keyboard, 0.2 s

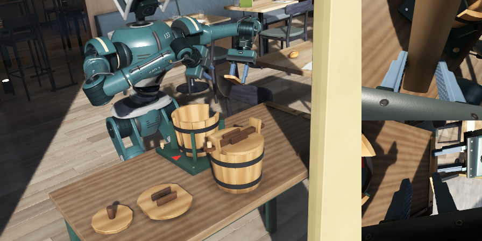R 57 446 1405, 44 63 64, 34 -77 53, 30. L 172 525 1516, -28 86 -42, -89 -6 46, 40. Base. Camera 756, -4 41 91, 99 11 0

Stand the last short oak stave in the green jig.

R> d7 r7 w8 i3 l1 L> a25 r8 s1 k4 e5 l1 x39
